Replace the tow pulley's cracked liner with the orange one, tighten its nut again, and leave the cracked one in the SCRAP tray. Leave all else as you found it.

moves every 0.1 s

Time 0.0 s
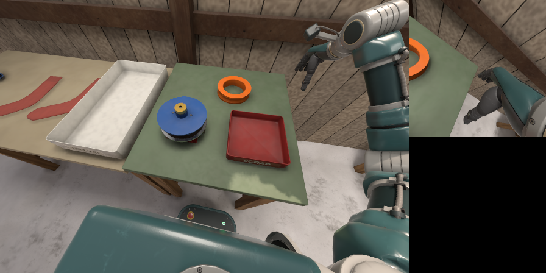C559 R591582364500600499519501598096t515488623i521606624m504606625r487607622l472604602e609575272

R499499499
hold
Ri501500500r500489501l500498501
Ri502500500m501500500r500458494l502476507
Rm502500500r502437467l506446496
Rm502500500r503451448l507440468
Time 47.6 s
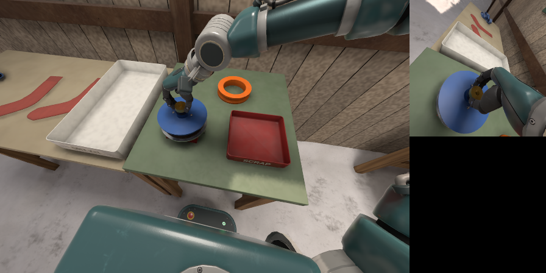C559 R482582325501600500406501533029t518526624i524569625m506571625r490540559l479539554e577508289

R500498502500456500500
R499498501500455500500e494549525
R499497501500457500500t496522493r499501499l500501499
R498497501500464500500
R498497501500474500500
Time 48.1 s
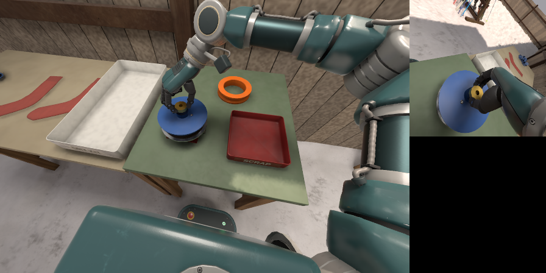C559 R483582325500600500408500461029t518527624i524570625m506571625r490541557l479540552e576532300

R498497500500486500500r500501499l500501499
hold
R497498500501499500500
hold
R497498500
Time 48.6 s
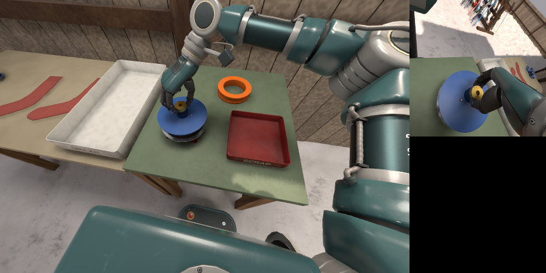C559 R483581326500600500414500450029t516527624i524569625m507572626r490542556l478541551e573534302

R497494500e498491500
R497487500e498484500
R497478500e498477500
R497472499e498475500
R498469498e498474500
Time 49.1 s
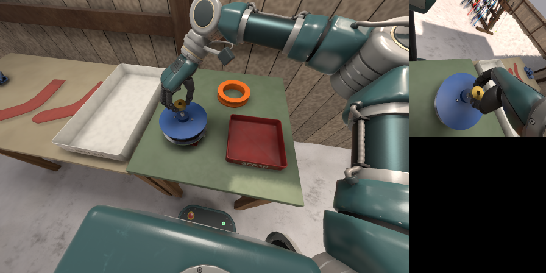C559 R482580326500600500413500450029t514527624i524569625m506572626r490542556l478541551e573533301

R498474498e499477500
R498477498e499479501
R499478499e499479501
R499477499e499478501
R499479499e499478501
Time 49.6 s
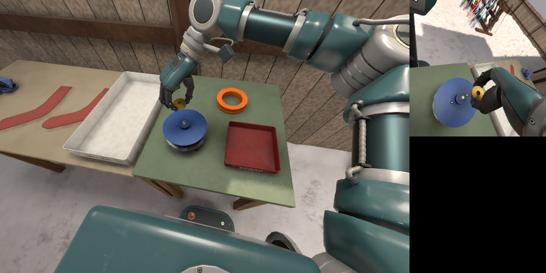C559 R482579326500600500413500450029t514527624i524569625m506572626r490542556l478541551e573531301

R498485499e499482501
R499493499e499491501
Rt502521493i499490497m499485495r500501499l500501500
hold
hold
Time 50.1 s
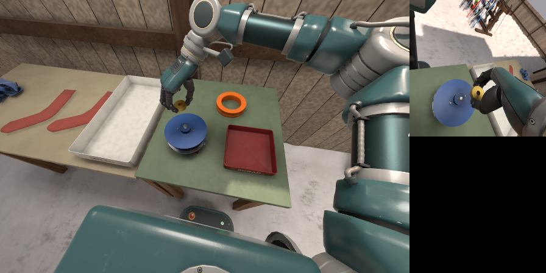C559 R482581326500600500413500450029t514526624i524568625m506572626r490543556l478542551e573533301

hold
R499499500500501500500
R501501502500503500500
R507504506500507500500
R513508511500511500500
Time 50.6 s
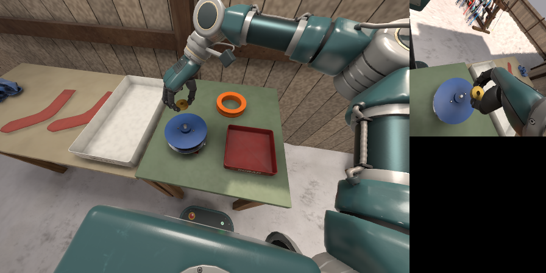C559 R484582327500600500411500454029t514526624i524568625m506572626r490543556l478542551e574533301

R521513519500519500500
R529519527500527500500t503522493e527502487
R536523533500533500500e530499483
R540527536500536500500e528501483
R537534534500536500500e523504486
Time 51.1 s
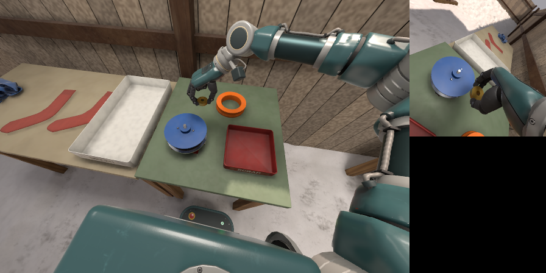C559 R501594343500600499400500508029t515526624i524568625m506572625r490543556l478542551e587534294

R532542530500533500500e515505491
R523550522501527500500
R515556515501521500500
R506555506501513500500e496515506
R500549501501508499500
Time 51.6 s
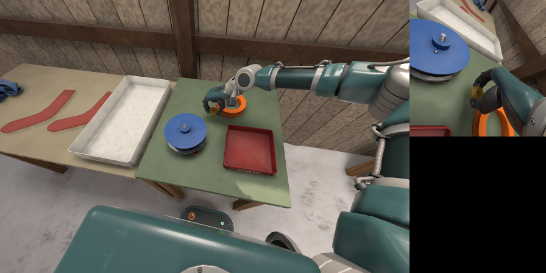C559 R511618352499600499410499544029t515526624i524568625m506572625r490543556l478542551e591539293

R498538499501505499500
R498529499500504500500
R499519499
R499513499500501500500
R499506499501501499500
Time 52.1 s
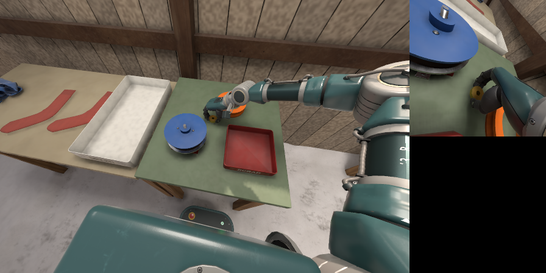C559 R511633352499600500413500549029t515526624i524568625m506572625r490543556l478542551e588544296

R498503499
hold
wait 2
Rt501511497i499496499m500493498
R499498499500501500500t499500500i500499500m500499500
R499496499t500499500i500501500m500501500
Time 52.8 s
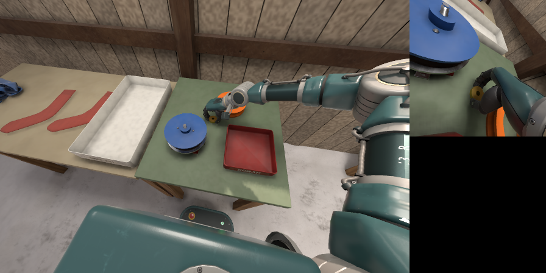C559 R510633352500600500414500550031t515525624i524568625m506572626r490543556l478542551e587544296

R499492499500502500500t500499500i500502500m500502500
R499487499500503500500t500499500i500503500m500502500
R498482499500505500500t500498500i500503500m500503500e496479499
R498476498500507500500t500491500i500508500m500508500r500498504l501498502e497475497
R498468498500509500500t500486500i500513500m500512499l500499503e501476494
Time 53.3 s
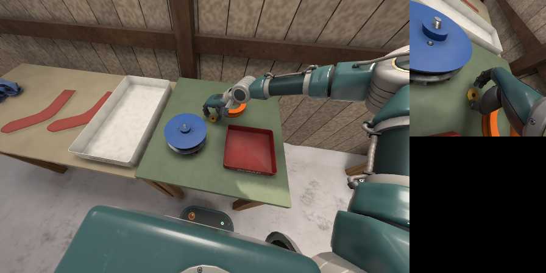C559 R510627352500600500416500555037t515522624i524572625m506575626r490543556l478542551e586535295

R498460497500512500500t500484500i500515500m501514499r500498507l501498506e504475490
R495453495500515500500m501508500l500500504e502472489
R486454487499518500500r500500504l500500502e499473490
R476459479499520500500r500500502l500500502e492473494
R465475469499521500500r500500502e482477501
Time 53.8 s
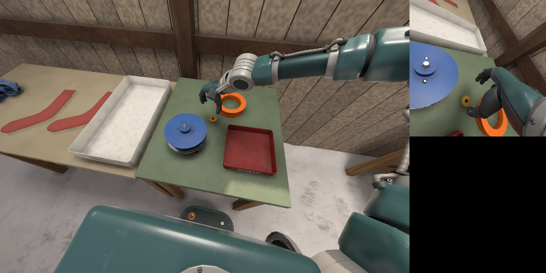C559 R506604348500600500436500577070t515505624i524588625m507590625r490540564l478540557e586521290

R458489462500520500500r500500502
R455499459500519500500l501500501
R458501461500517501500
R465505468499515501500l500499501e464498515
R474508476499513500500l500499501
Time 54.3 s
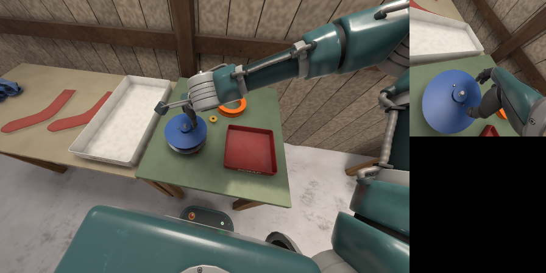C559 R486602329500600500463500593070t515504624i524588625m507590625r490540566l479540559e570516297

R484510486499509500500
R492511493500506500500
R498508498
R499505498500502500500
hold
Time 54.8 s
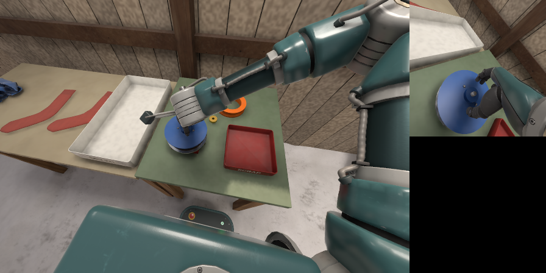C559 R482606326500600500472500596070t515504624i524588625m507590625r490540566l479539560e563518300

hold
hold
R499502500t500507500i500493500m500494500
R499506500t500512500i500487500m500489500
R499511499t500513500i500487500m500488500
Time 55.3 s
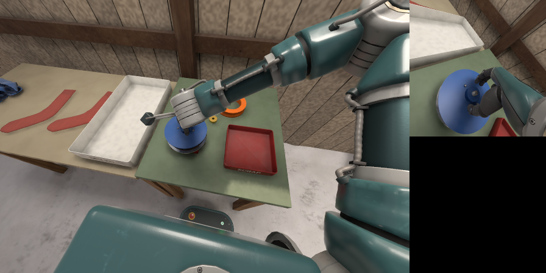C559 R482608326500600500473500596053t515513624i524579625m507581626r490540566l479539560e563519300

R499513498t500511500i499488500m500488500
R499511498t500510500i499489500m500488500
R499507499t500509500i500501500m500494500
Rt500499500i500499500m500499499
Rt501509498i499494499m499495498r500500498l500500498
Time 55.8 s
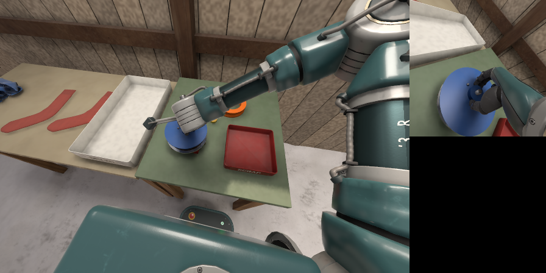C559 R482612325500600500473500596036t515522624i524573625m507573626r490540566l479539560e562522302

Rt502519495i499488498m499489496r500500497l501500497
Rt502525492i498486496m499486495r500500497
Rt502524493r500500497l501501497
Rt502526492i498485496m500484495r500500497
R500499499r500500497l500500498
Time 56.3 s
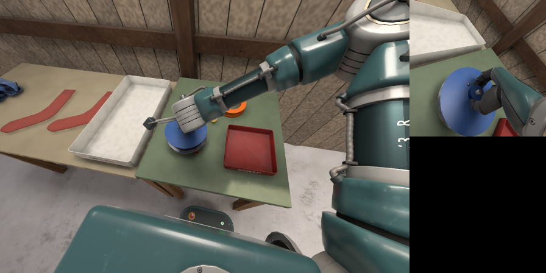C559 R482612325500600500473500596032t515524624i524570625m506571625r490540561l479540555e562522302

R500497499r500500497l500500498
R500492498
R500486498r500501497l500501498e502488495
R500478498e503482492
R500473500
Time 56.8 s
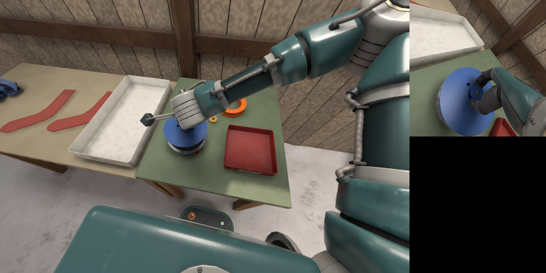C559 R482606325500600500473500596032t516524624i525570625m506571626r490541557l479540552e563519300

R500471505r499501499l500501499
R500474516
R500482534
R500491550t501526492r500501499l500501499e499506503
R500497559e495511507
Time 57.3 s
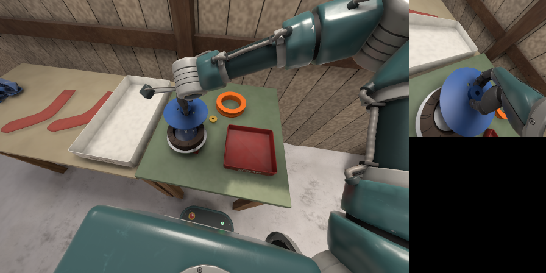C559 R483598341500600500473500596032t516524624i524569625m506571626r490542556l478542551e564516298

R499500561e491515510
R500501561e488520512
R500504559e484523513
R500513553e483527513
R500526543e483531513
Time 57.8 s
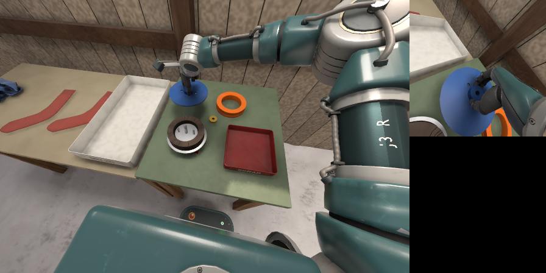C559 R483601368500600499473501596032t516524624i524569625m506571626r490543556l478542551e558526304

R500542528e484536513
R499550515e490539510
R499550504e495541508
R499542500e497538506
R499532498e497526503
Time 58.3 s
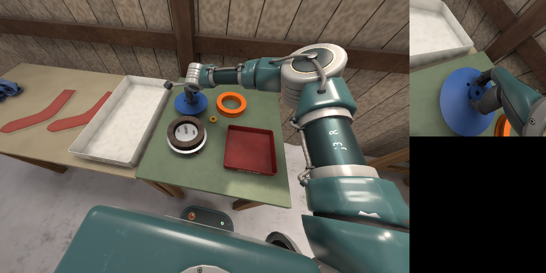C559 R483626377500600500473500596032t516524624i524569625m506571626r490543556l478542551e554545308

R499523498e496518502
R499515498e498515501
R500509499e501513500
R500505499e502512500
hold
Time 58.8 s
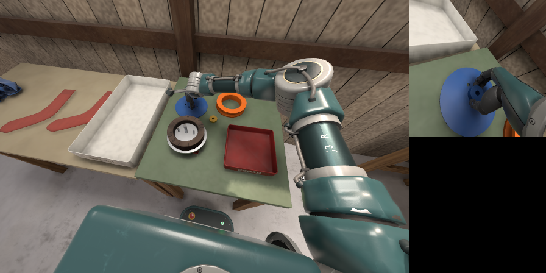C559 R482632377500600500473500596032t515524624i524569625m506571625r490543556l478542551e553551309

R500500499
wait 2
Rt500523493i498489497m500487495
Rt500510498i499495499m500494498
R499496499t500499500i500501500m500501500
R499492498t500499500
R499485499499500500500t500499500i500502500m500502500
